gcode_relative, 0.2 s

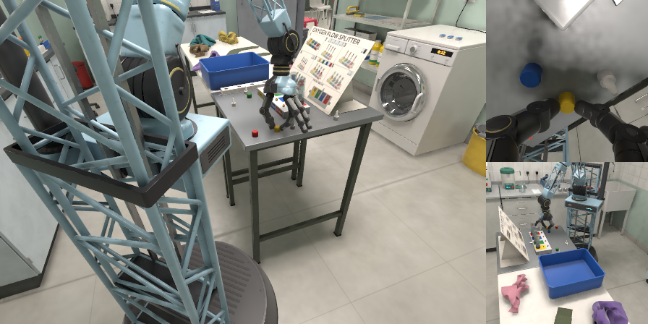R 485 -150 827, -26 -4 -96, -6 -100 5, 17, tips 0 -21 175, 30 111 168, 0 19 177, -30 111 168. Base. Camera -334 -398 1290, 72 35 -60, 40 -91 -5

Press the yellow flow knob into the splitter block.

G91 G1 X-0.1 Y1.0 Z13.4 A0.0 B0.0 C0.0 S2.1
M100 (index) 0.0 -4.8 3.6
M100 (ring) 0.0 -4.3 3.1
